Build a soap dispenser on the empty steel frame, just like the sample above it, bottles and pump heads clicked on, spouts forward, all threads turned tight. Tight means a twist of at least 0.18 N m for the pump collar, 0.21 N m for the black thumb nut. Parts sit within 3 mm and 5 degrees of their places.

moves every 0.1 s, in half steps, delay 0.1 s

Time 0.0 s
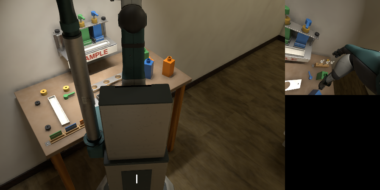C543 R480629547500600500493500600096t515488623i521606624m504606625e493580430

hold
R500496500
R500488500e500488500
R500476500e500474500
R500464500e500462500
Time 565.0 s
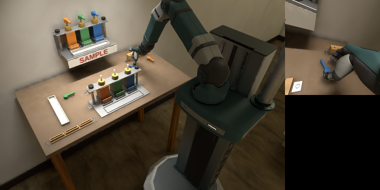C543 R489707554470595498493500600049t515514624i521578625m504579625e534585482

B524500481
hold
R504500502
hold
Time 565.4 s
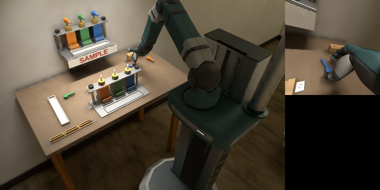C543 R489707553470595499498500600049t515514624i521578625m504579625e529585478

hold
R496500498
R500500500
hold
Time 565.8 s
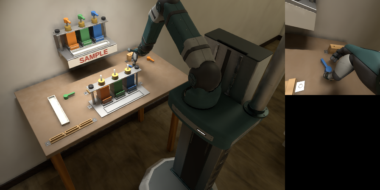C543 R489707553470595499498500600049t515514624i521578625m504579625e529585478

hold
R501510502
R504520502
R504518502
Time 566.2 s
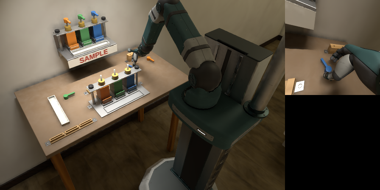C543 R489708553470595499498500600049t515514624i521578625m504579625e529586478

R501512502
hold
R500504500500500500500
hold
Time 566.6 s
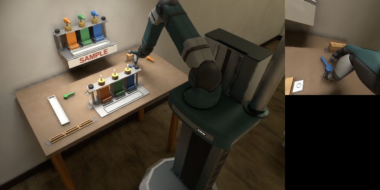C543 R489711553470595499498500600049t515514624i521578625m504579625e528588479

hold
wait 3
R500512500t500505500i500495500m500495500
R501524502
R501526502t500505500m500495500
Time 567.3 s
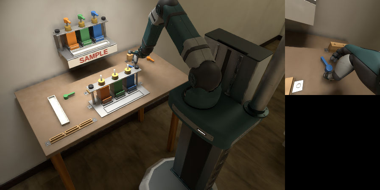C543 R489712553470595499498500600048t515515624i521577625m504578625e528589480

R500518500t500504500i500496500m500495500
Rt500504500i500496500m500495500
Rt500504500i500496500m500495500
Rt500504500i500496500m500495500
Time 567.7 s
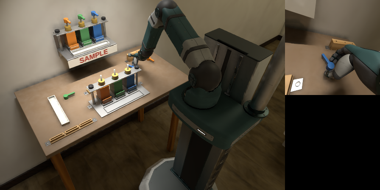C543 R489716553470595499498500600036t515521624i521572625m504571625e528593481

Rt500504500i500496500m500495500
R500500500t500504500i500496500m500495500
Rt500504500i500496500m500495500
Rt500504500i500496500m500495500
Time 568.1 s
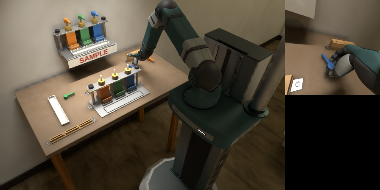C543 R489716553470595499498500600026t515525624i521567625m504565626e528593481

Rt500504500i500496500m500494500
Rt500499500i500496500m500500499
Rt500502499i499500500m500498499
Rt500507498i500498499m500497498
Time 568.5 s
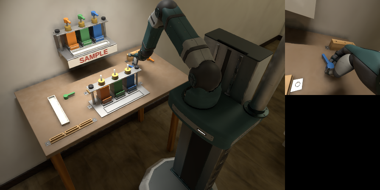C543 R489716553470595499498500600021t516526625i521563625m504562626e528593481

Rt500512498i500497499m500496499
R499496498t500512497i500494498m500495498
R494474490500498500500
R483450477500496500500
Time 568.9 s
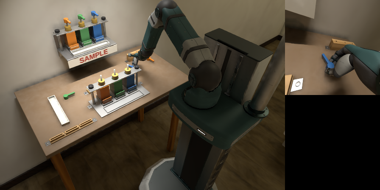C543 R489716553470595499498500600019t516528624i521563625m504562626e528592481

R468440457500492500500
R457442440500488500500
R453442430500486500500
R454440428500486500500
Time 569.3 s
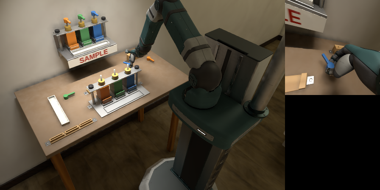C543 R483704545470595498492500600019t515528624i521563625m504562625e526581474

R455440426498486501500
R457440425497486499500
R460440423497486499500
R462440422500486500500
